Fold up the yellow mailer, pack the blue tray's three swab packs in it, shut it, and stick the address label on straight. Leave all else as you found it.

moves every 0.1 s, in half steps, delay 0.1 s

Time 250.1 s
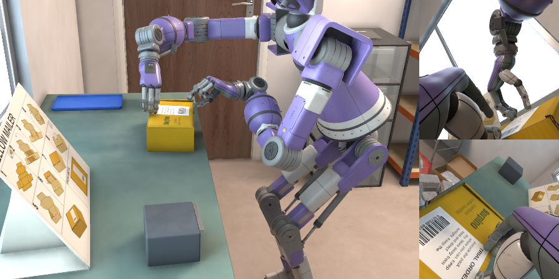C526 R458638600493600502516503401031t515524624i521572626m504570625r488570621e490596686 L490635607423552463547585524007t515469624i515437626m507457574r490460566e558659562

Ri500501500 L499500499
Ri499500500 L501502499
Ri500499500 L513516496500504492500e527510495
L525532491501508482500e551516494
Ri500498500 L531538488501508479500e554514485
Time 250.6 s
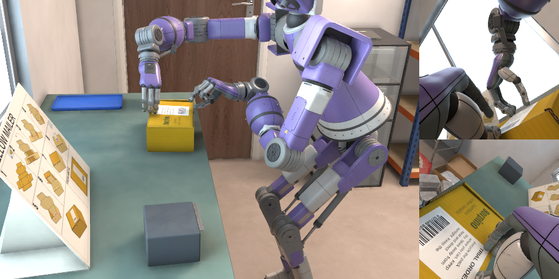C526 R458638600493600501516503401031t515524624i521572626m504570625r488570621e490596686 L492638606425556465551583523005t515467624i515437626m507457574r490460566e560660562

L531538488501508479500e541506478
Ri500498500 L531538488501508479500e534502474
Ri500497500 L527536490503508480500e528500474
L508532491501506484500
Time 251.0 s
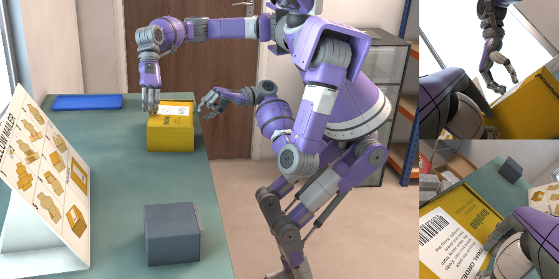C526 R458638600493600501516503401031t515524624i521571626m504570625r488570621e490595686 L499646604432567470564574520007t515468624i515437626m507457574r490460566e569661557

R497512503i500497500 L489522494501504490500
Ri500496499 L477514497
L476508499
L482504499
